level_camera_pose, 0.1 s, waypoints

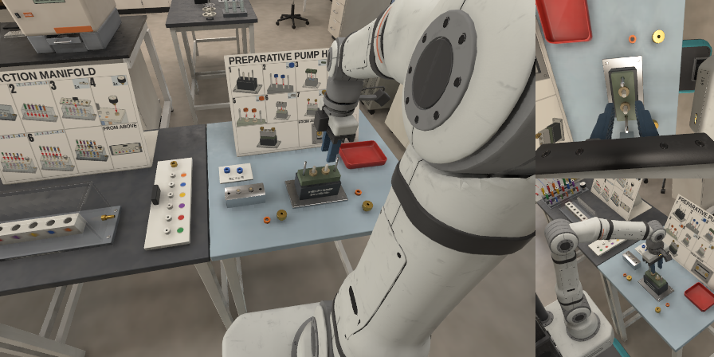R 149 421 471, 0 100 0, 17 0 -98, 30. Camera 1423, 0 74 67, 100 0 0
R537605368500600500517500402030

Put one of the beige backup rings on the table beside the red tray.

R538615368500600501518501402030
